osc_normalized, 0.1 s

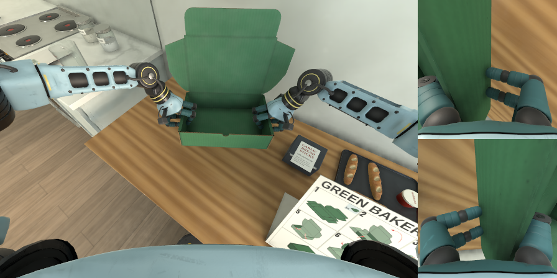R 504 -187 161, 2 44 -90, 5 90 44, 8, tips 19 -14 108, 19 10 107, -19 10 107, -19 -14 108. L 517 83 163, -3 -43 -90, 4 90 -43, 8, tips 19 5 108, 19 -19 108, -19 -19 108, -19 5 107. Base. Head 0 56. Camera 125 -3 642, 56 0 -83, 0 -100 0

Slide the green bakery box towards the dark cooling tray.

[0.000, 0.000, 0.000, 0.000, 0.000, 0.000, 1.00, 0.000, 0.000, 0.000, 0.000, 0.000, 0.000, 0.000, 0.000, 0.000, 0.000, 0.000, 0.000, 0.000, 0.000, 0.000, 0.000, 0.000, 0.000, 1.00, 0.000, 0.000, 0.000, 0.000, 0.000, 0.000, 0.000, 0.000, 0.000, 0.000, 0.000, 0.000, -0.001, -0.068, 0.020, 0.000, 0.000]
